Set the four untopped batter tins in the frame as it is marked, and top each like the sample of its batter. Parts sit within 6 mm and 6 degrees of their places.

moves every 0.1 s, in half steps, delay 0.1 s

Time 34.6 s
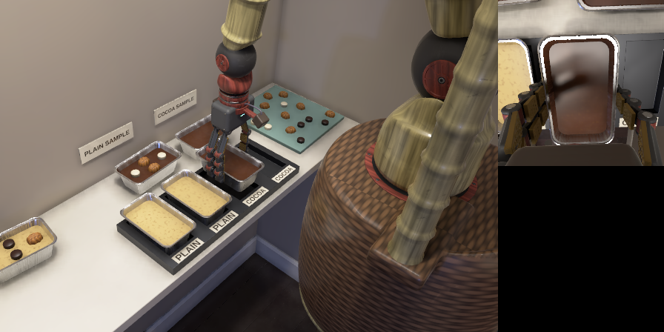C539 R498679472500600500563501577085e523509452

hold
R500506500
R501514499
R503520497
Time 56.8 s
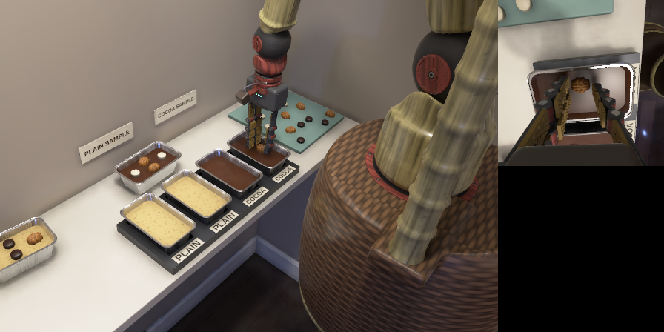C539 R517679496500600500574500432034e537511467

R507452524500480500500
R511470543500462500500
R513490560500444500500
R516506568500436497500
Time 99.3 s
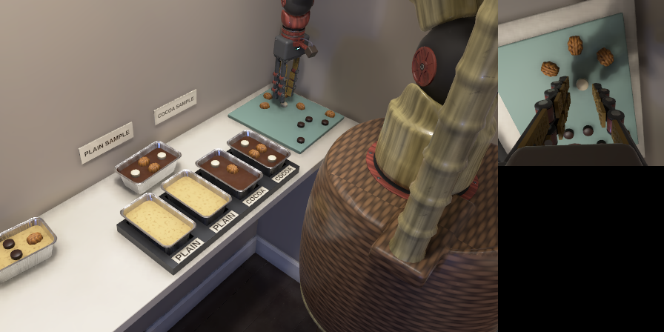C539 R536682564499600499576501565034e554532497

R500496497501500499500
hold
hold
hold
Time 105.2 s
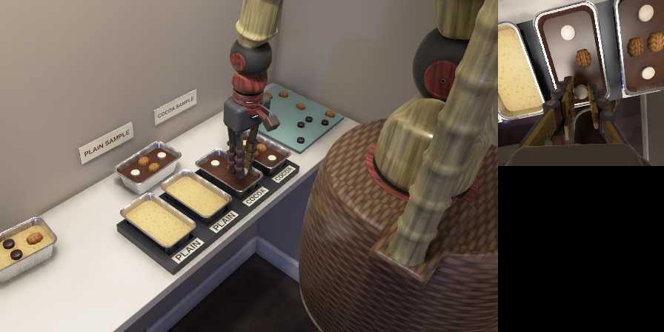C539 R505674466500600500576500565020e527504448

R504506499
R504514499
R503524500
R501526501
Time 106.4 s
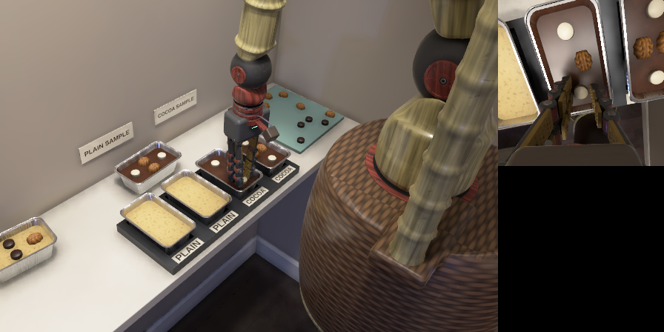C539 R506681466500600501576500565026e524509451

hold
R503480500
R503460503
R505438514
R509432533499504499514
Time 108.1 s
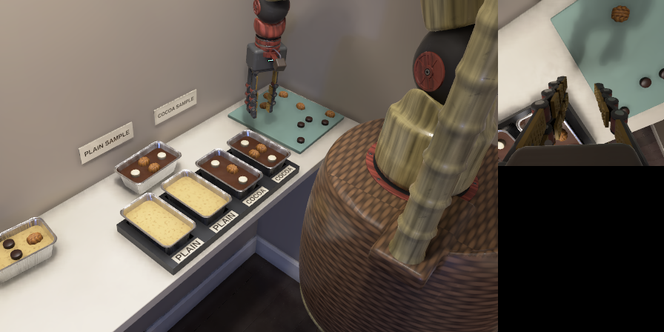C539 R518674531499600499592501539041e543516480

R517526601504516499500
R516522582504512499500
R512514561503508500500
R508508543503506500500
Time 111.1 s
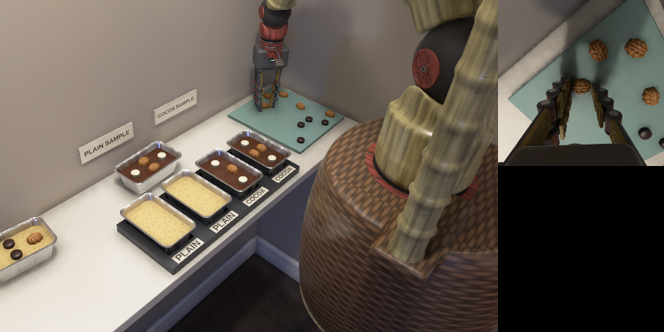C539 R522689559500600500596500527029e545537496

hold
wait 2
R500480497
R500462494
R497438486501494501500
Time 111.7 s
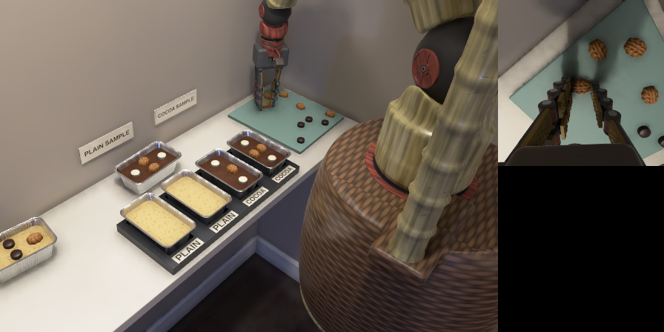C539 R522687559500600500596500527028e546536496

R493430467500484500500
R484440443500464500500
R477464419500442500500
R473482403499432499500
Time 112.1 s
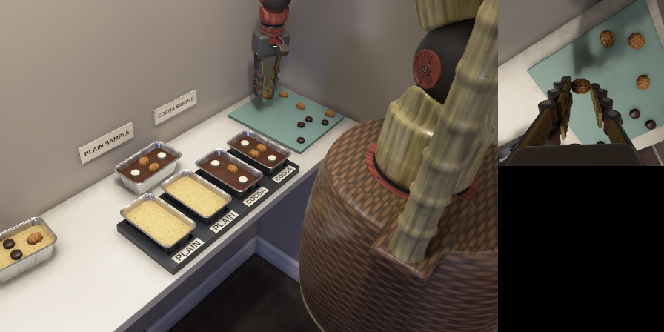C539 R520675551499600500590500544028e546524490

R470486401499428499500
R470488398499428499500
R472488399500430500500
R472490399500430500500
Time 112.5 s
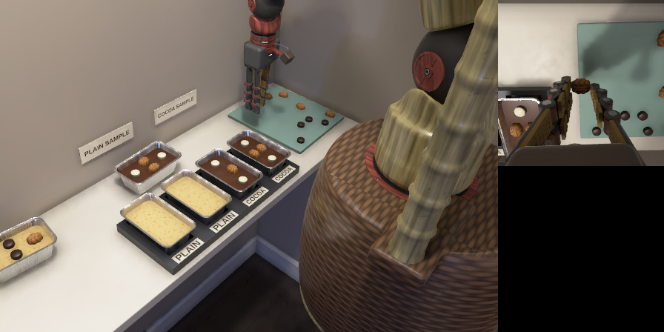C539 R514673530500600501556499583028e541516480

R472492396499430501500
R470496398497430500500
R472498399499430499500
R472500399500428500500
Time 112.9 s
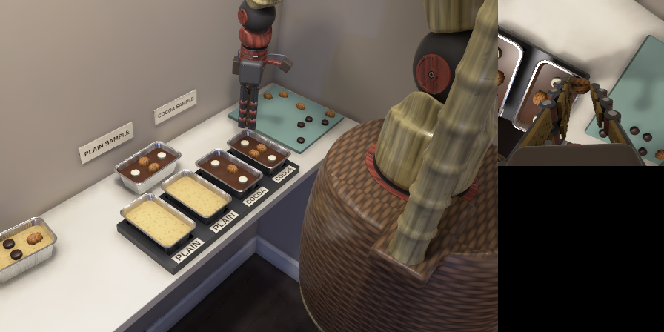C539 R508672509500600501508499600028e536510470

R472500396499428501500
R472502399497430500500
R472502402497432500500
R474506405499434501500
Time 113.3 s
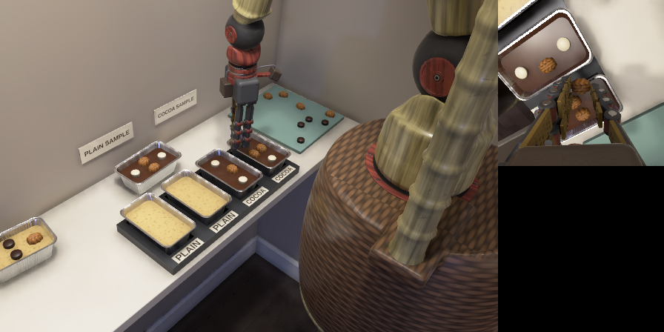C539 R501673488500600500457500590028e530506459

R476504412499438501500
R483504430500452500500
R486500455499468501500
R493498479499484501500
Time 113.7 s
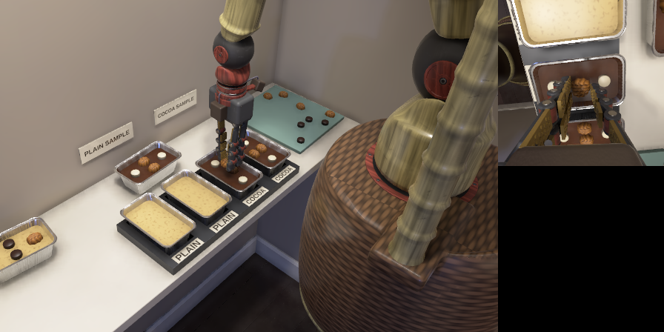C539 R496674472500600501425499567028e524506450

hold
R504498501
hold
hold
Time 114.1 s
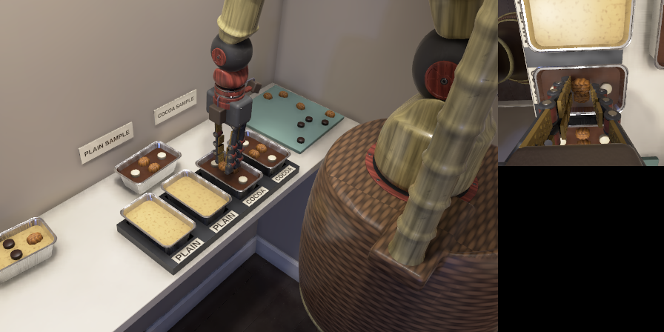C539 R496674470500600500422500563028e523505448

hold
hold
R504498501
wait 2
R503496500
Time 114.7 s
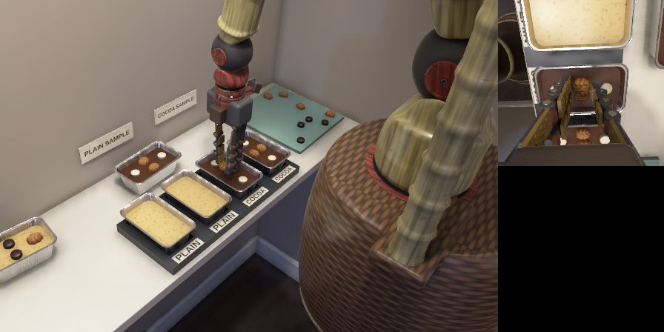C539 R496674470500600500423500563028e523506449

hold
R503500500
R503510500
R503520500
R503526500
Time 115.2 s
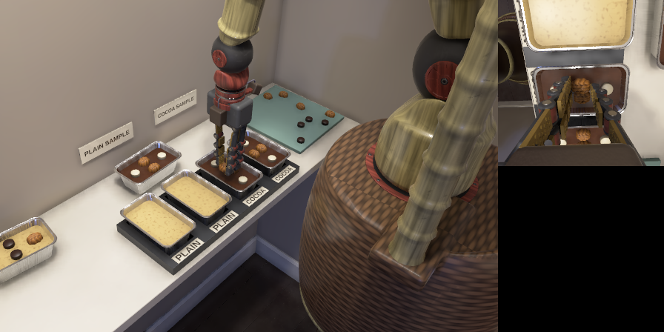C539 R496676470500600500423500563028e523506449

R501524499
R503516500
R503506500500498500506
hold
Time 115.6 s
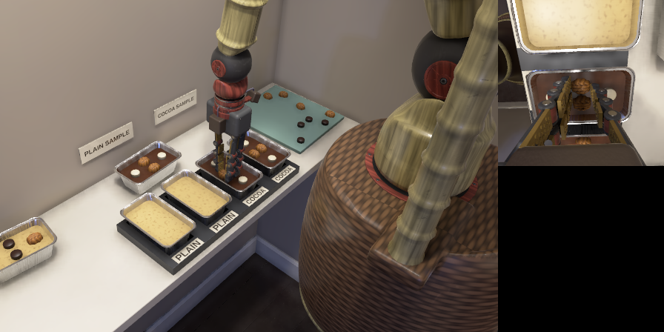C539 R496681470500600500423500563028e520511451

hold
hold
hold
hold
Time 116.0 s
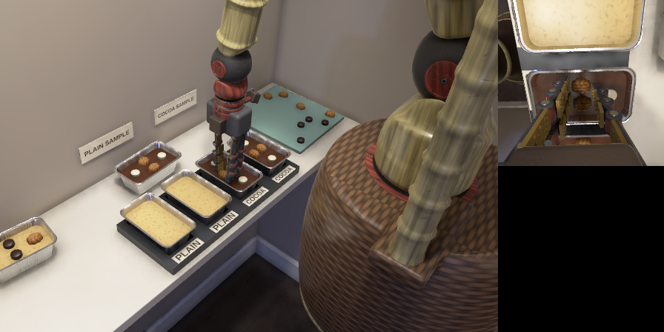C539 R496681470500600500422500563034e520511451

hold
hold
R503480500
R504460501
R514438511500502500500
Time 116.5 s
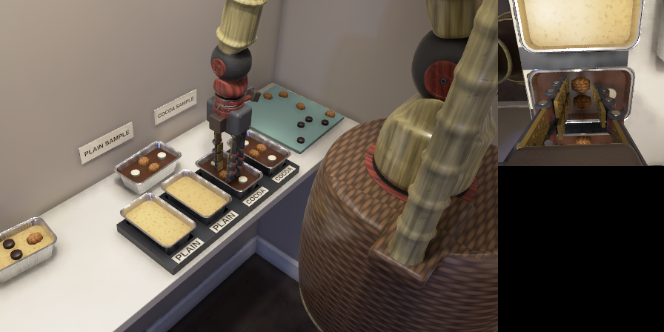C539 R496678470500600500422500563034e521510451

R529432524500504500500
R555454550500506500500
R578488575500508500500
R592510586499510499500
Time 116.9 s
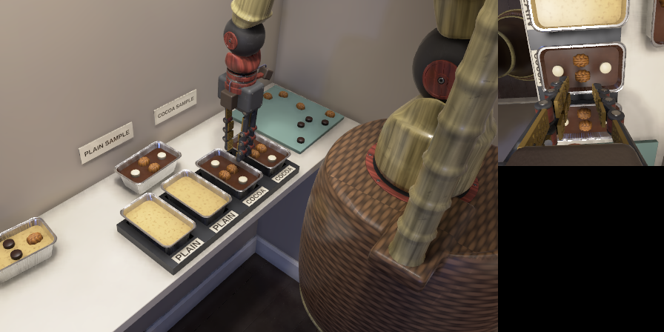C539 R504668477500600500424500565034e530501450

R592512589500510500500
R592512586500510500500
R594512585501510499500
R592520583501510499500
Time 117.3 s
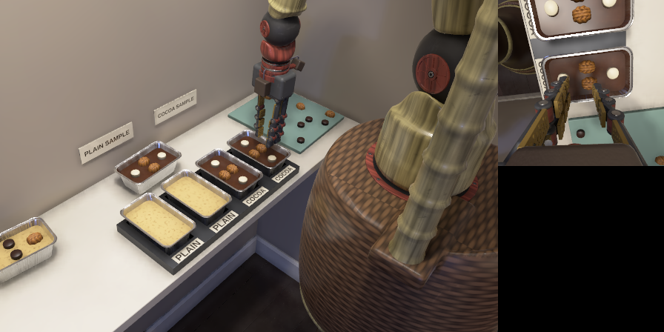C539 R522671496499600499429500570034e541503462

R587528580501510499500
R577536573503508497500
R566538562503506497500
R549532544501504499500
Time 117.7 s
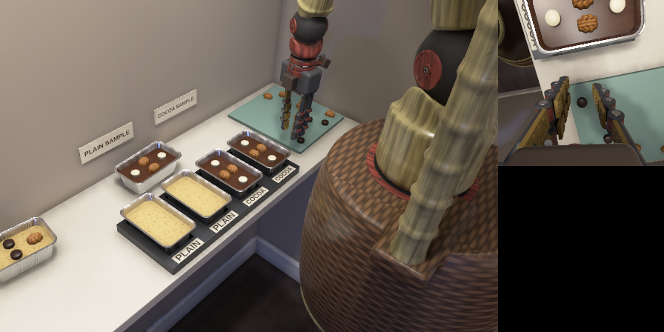C539 R539677512499600499433500574034e552509474

R535522530501504499500
R520512514
hold
hold
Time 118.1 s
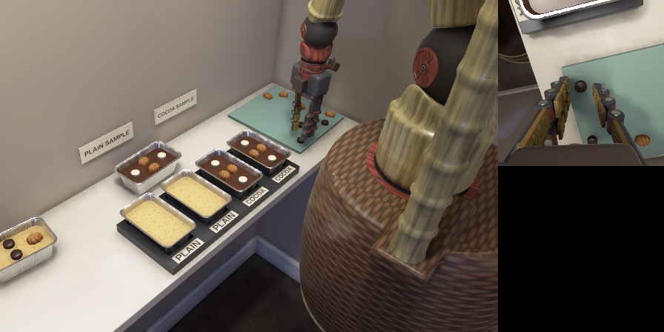C539 R545682518499600499435500576034e557515481

hold
hold
hold
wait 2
R499496496
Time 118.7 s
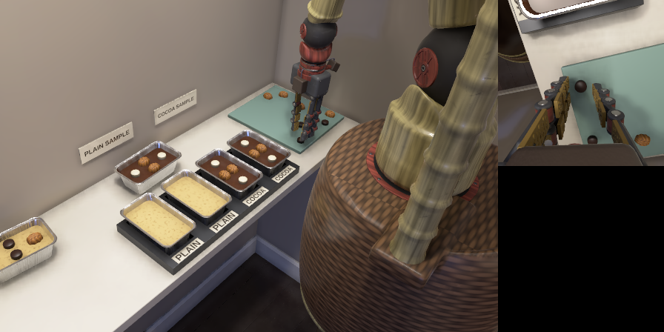C539 R545682518500600500435500576034e557515481

hold
hold
hold
R500506497
R500516497
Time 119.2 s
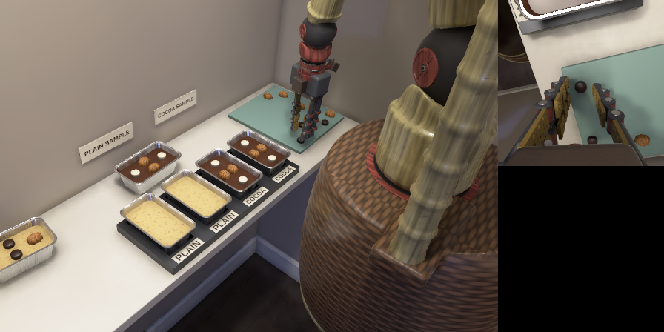C539 R545682518500600500435500576034e557515481

R501524496
R500524497
R501520496
R500510497
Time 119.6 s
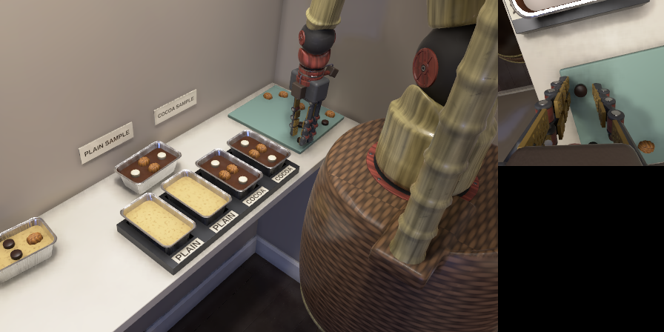C539 R545687518500600500435500576034e556519483

R500502497
hold
hold
R500496497500500500484
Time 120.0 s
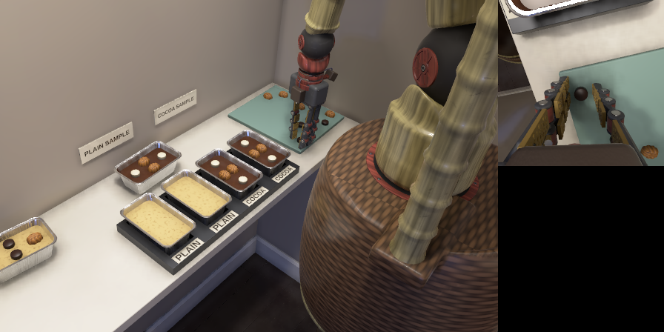C539 R545689517500600500435500576034e556520484

hold
hold
hold
hold
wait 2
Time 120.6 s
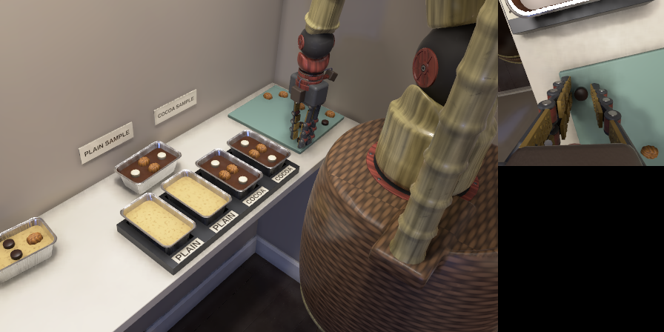C539 R545689517500600500435500576025e556520484

hold
hold
hold
R500482497
R499462496
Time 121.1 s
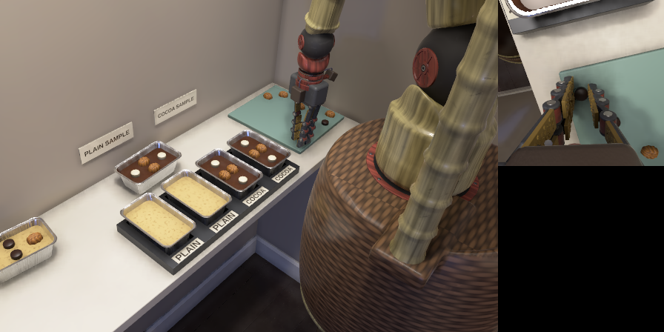C539 R545688517500600499435500576021e556520484

R489436486
R475422469500502500500
R444432443501506499500
R419458417500508500500
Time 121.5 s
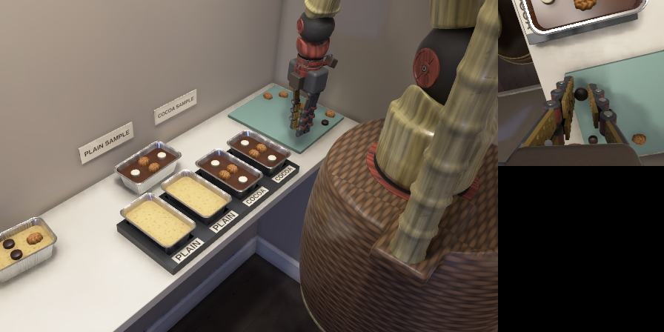C539 R541676514500600500436500577021e555511477

R405480403500506500500
R404490401499506501500
R405494400499508501500
R405496400499508501500
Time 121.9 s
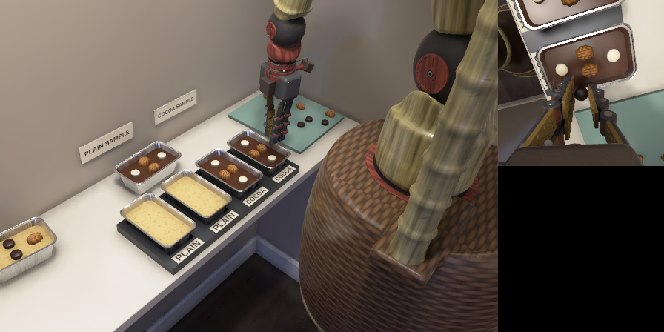C539 R522672494500600501440500580021e543504465

R404498398499508501500
R404500398497508503500
R405504400497508503500
R408506403497508503500
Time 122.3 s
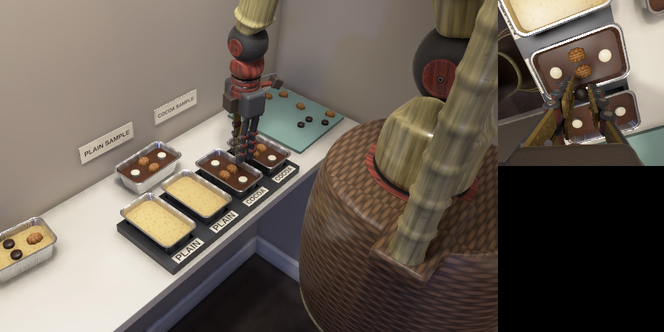C539 R502672474501600501444499583021e529503452

R415506413499506501500
R427506426499506501500
R447506443497504503500
R464504460
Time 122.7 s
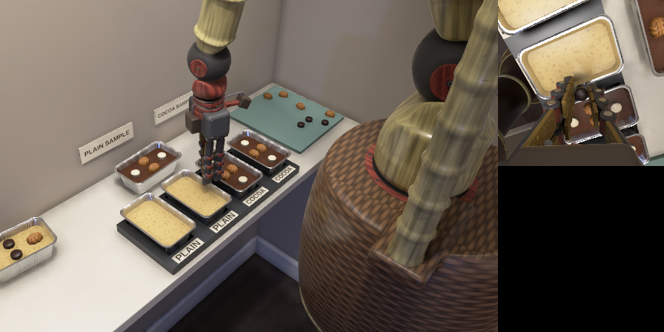C539 R485674457501600501448499586021e517505440

R480500480497502503500
hold
hold
hold
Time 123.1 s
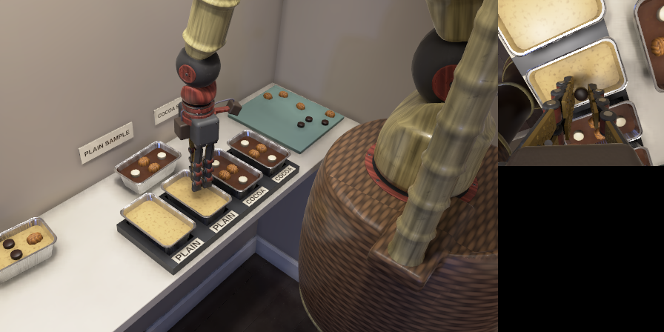C539 R481674453500600500449500586021e514506437

hold
hold
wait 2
R504506501
R504514501
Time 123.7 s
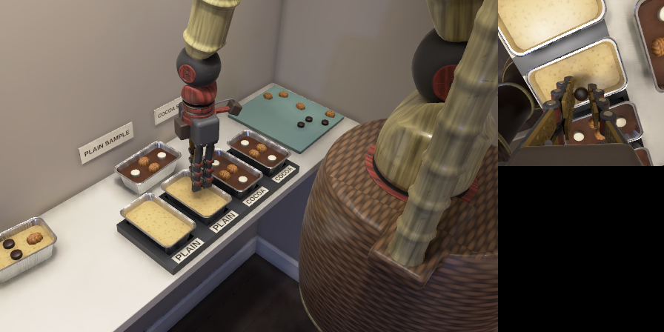C539 R481674453500600500449500586021e514506437

R503524500
R501524501
R503520500
R503510500500500500506
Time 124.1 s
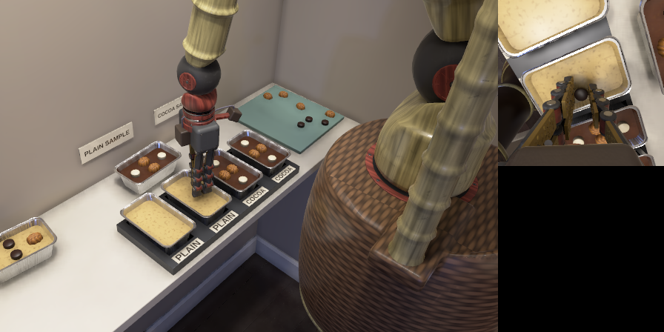C539 R481679453500600500449500586021e511510438

hold
R504498499
hold
hold
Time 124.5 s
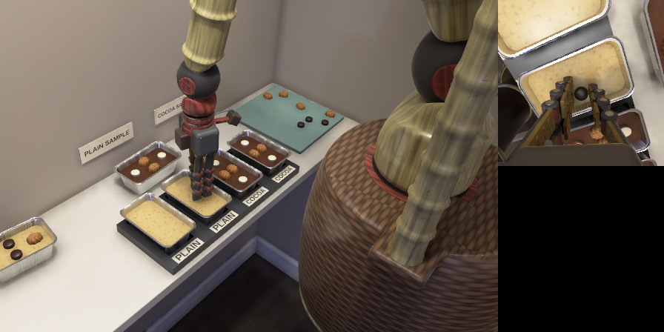C539 R481681453500600500449500586026e511512439

hold
R501480501
R504460504
R513438513
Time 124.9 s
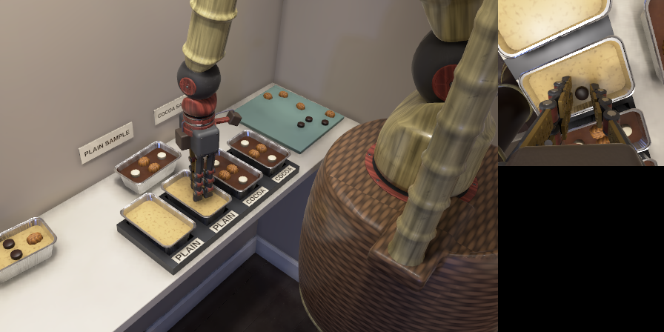C539 R481680453500600500449500586027e511511438

R527430527500500500507
R549452559
R571484584
R581504600
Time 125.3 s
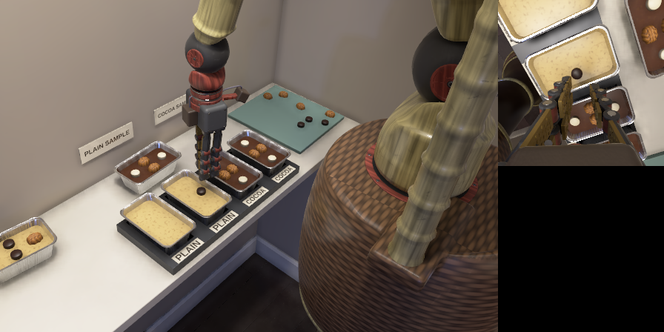C539 R486668459500600500449500586027e520501439

R581506603
R582506599
R584506597
R582506599
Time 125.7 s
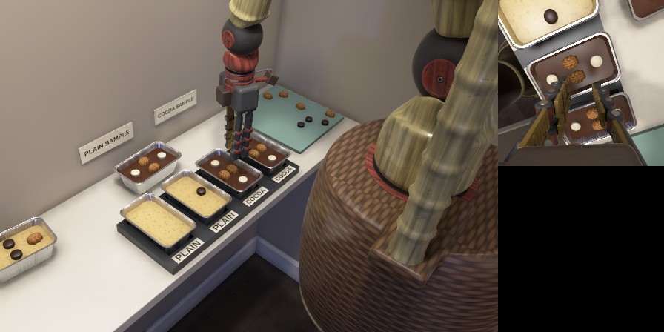C539 R502669480499600499449501586034e530502453

R582506599
R582508601
R582510601
R581516600
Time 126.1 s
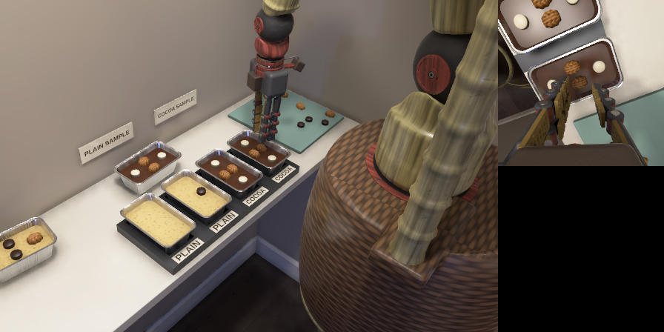C539 R519671500499600499449501586034e541505466

R581520597
R579526593
R575528591
R567528580
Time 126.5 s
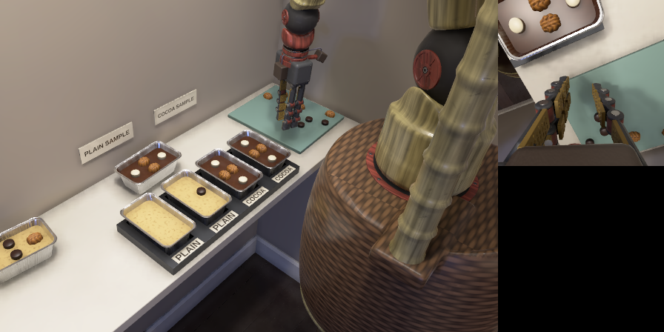C539 R535675521499600499449500586034e552511478

R557524570
R543516550
R531510534
R515504516
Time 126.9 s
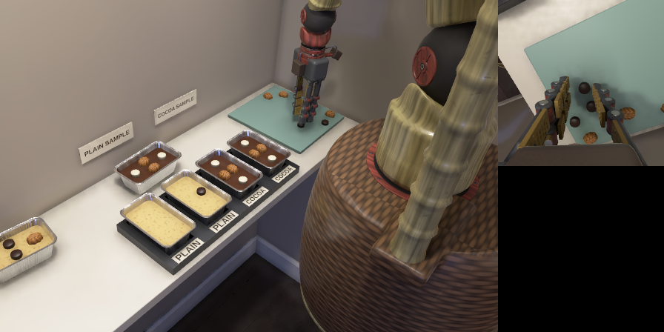C539 R547681536499600499449501586034e560519487

hold
hold
R501496499
R501498499
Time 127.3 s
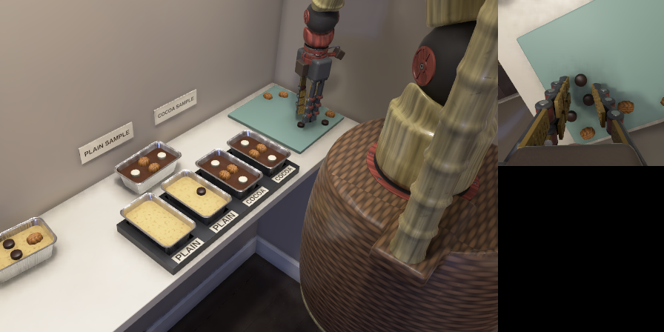C539 R549682538500600500449500586034e561520488

R501506499
R500514497
R500522497
R499526499
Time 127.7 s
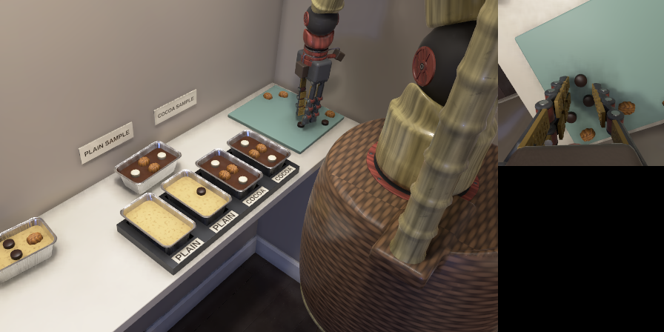C539 R550684538500600500449500586034e561522489

R500522497
R500510497
hold
hold
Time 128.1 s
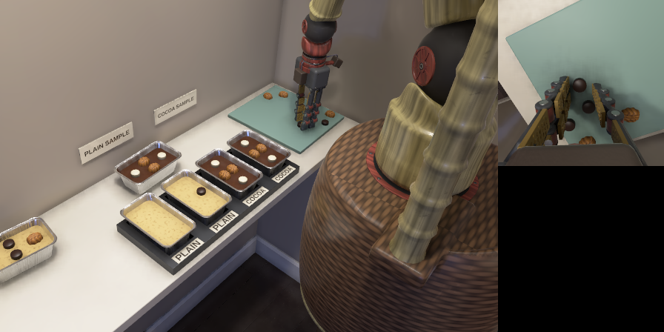C539 R549688539500600500449500586034e560526491

R501496496500500500485
R500498497
hold
hold
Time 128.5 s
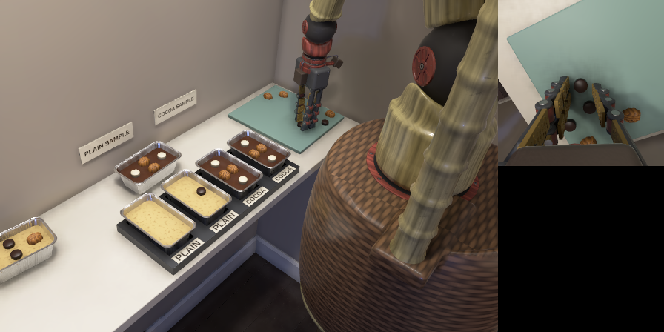C539 R549689538500600500449500586033e560526491

hold
hold
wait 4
R499496496
hold
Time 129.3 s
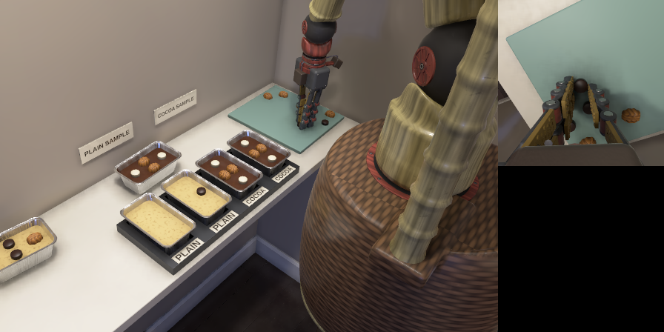C539 R549689538500600500449500586021e560526491

hold
hold
R500480497
R500462494
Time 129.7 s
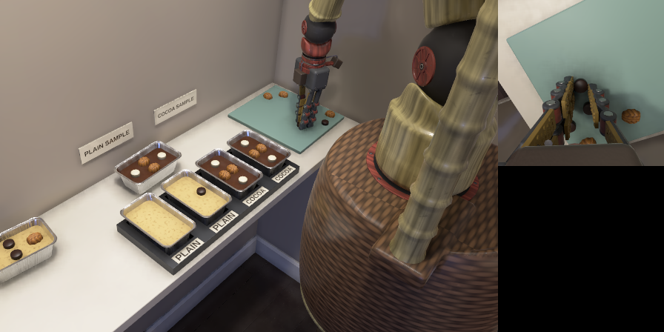C539 R549689538500600500449500586021e560526491

R490436484
R478426466500496500500
R451440439501492499500
R430466411500490500500
